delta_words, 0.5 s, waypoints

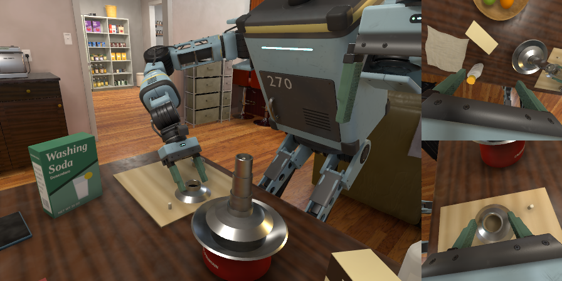R -39 366 624, 42 79 -45, -74 1 -67, 69. L 212 80 273, 0 100 0, -61 0 79, 110. Camera 407, 1 36 93, 100 -3 0

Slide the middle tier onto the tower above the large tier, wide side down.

R right 0 tipaway 0 close 38 L up 1
